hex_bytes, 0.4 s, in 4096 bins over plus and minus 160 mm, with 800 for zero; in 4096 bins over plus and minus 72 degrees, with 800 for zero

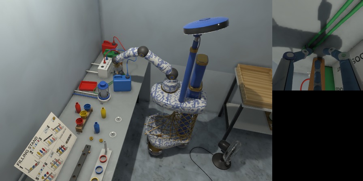R -136 1376 1764, 10 91 40, -86 -13 49, 36, tips 0 -26 146, 23 13 147, -23 13 146. Base. Camera 1415, 2 68 74, 100 -3 0

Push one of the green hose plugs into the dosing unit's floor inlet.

8707D789C7F77F080DBEA800800800800800800800800800800800800
